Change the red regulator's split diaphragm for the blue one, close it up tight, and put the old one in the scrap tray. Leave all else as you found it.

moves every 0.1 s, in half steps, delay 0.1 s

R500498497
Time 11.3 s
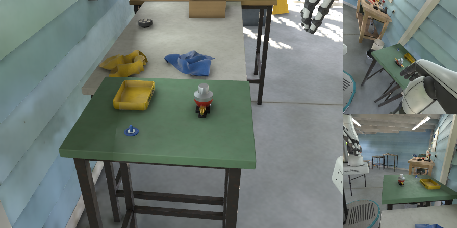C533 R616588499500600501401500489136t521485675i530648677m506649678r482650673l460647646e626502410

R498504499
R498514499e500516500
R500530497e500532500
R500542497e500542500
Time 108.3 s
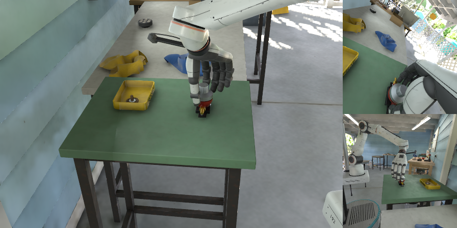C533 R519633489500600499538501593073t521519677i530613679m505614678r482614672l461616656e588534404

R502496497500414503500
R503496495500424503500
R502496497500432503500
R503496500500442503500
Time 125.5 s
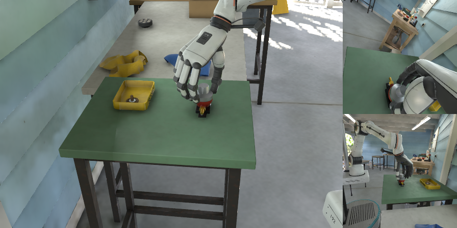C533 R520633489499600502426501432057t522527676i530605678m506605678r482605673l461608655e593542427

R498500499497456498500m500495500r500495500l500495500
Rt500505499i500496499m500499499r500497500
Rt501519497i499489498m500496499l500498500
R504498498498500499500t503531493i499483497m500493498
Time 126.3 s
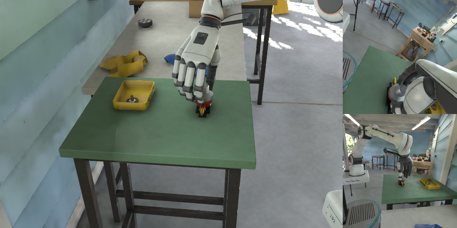C533 R519634490500600500447500415049t521531676i530602678m506601678r482598673l461601655e586550435

R502498497500568500500
R503498495500584500500
R502498494502588501500
R501500496502590501500
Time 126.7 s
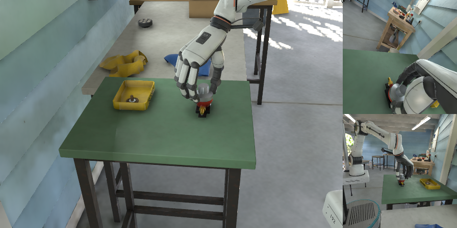C533 R519634489501600499413501451049t520531676i531602678m506601678r482596673l461600655e594542428

R501500496503590500500
R501500496504582501500
R501500496504574501500
R501500496503566500500
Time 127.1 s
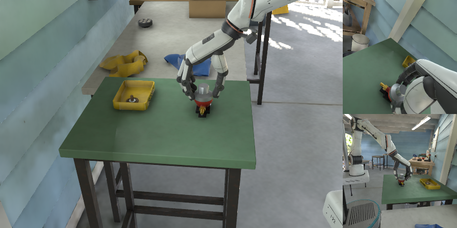C533 R519634489500600499401501512049t520531676i531602678m506601678r482596673l461600655e602532412

R501500496503556500500
R501500496503550500500
R501500496503546500500
R501500496501542498500
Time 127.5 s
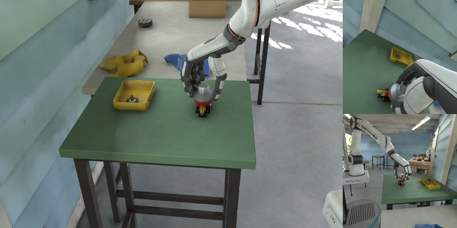C533 R519634489500600499414500552049t520531676i531602678m506601678r482596673l461600655e606528402

R500500497501538498500
R500500497501536498500
R501500496501536498500
R500500497501536498500
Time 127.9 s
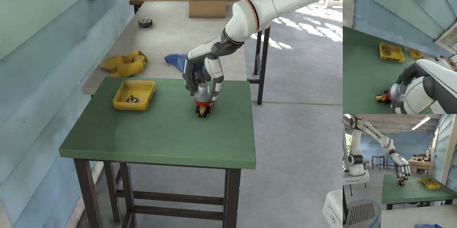C533 R519634489499600499433500574049t520531676i531602678m506602678r482596673l461600655e607527398

R500500497500536497500t506534490i498480495
R500500497500540497500
R500500497501544498500
R500500497501552498500
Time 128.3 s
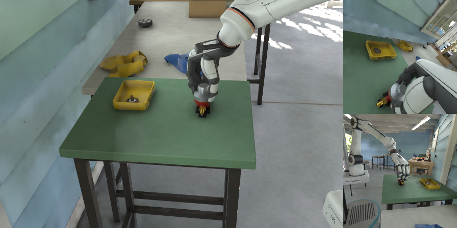C533 R519634489499600499457500590049t522532676i530603678m505601678r482596673l461600655e606527397

R498500499500560497500
R498500499500570497500
R498500499501580496500
R498500499501574496500
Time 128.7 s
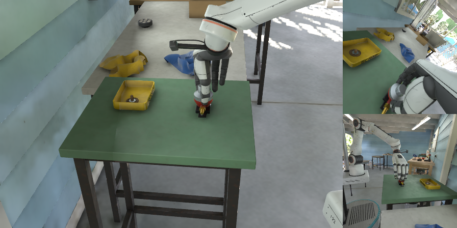C533 R519634489499600500504500600049t523532676i530603678m505601678r482596673l461600655e600529398

R497500500501554498500t502534490
R498500499500538500500
R500498500498532499500
R500500500498532499500
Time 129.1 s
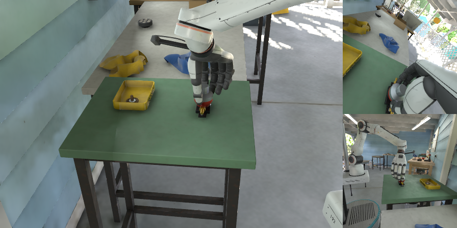C533 R519634489499600500542500591049t522532676i530603678m505601678r482596673l461600655e591532403

R500500500498532499500
R500498500498532499500
R500498500500532500500
R503498500500532500500
